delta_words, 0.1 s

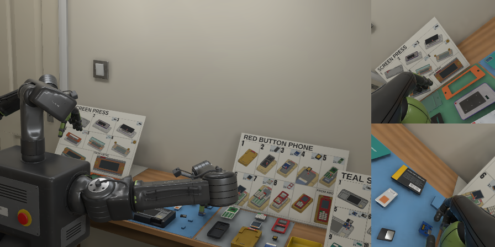R 110 708 1470, 0 100 1, 34 0 94, 15, tips 17 26 107, 17 69 107, 6 44 74, -10 41 66, -21 39 60. L -431 480 1651, 0 100 0, -41 0 -91, 96, tips 15 12 123, 21 -106 124, 4 -106 125, -13 -107 122, -28 -104 102. Base. Camera 726, 1 25 97, 100 -6 0

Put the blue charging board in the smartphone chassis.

R left 1 down 7 away 1t500499499i500500500m500500500r500500500l500500499 B500500500
